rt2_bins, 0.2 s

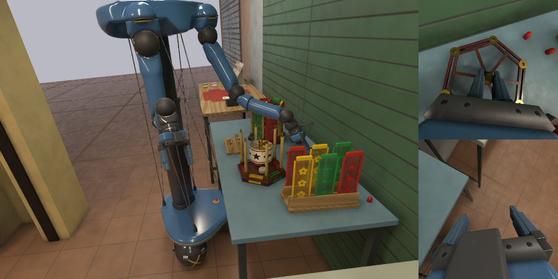R 425 -426 1007, 44 -27 -85, -18 -96 22, 94. L 683 248 816, 53 11 -84, 21 -98 0, 21. Base. Camera 1017 -905 1447, -60 68 -42, 77 63 -9

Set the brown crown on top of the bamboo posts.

0 128 128 128 128 128 128 0 126 123 160 127 130 128 255 128 128 128
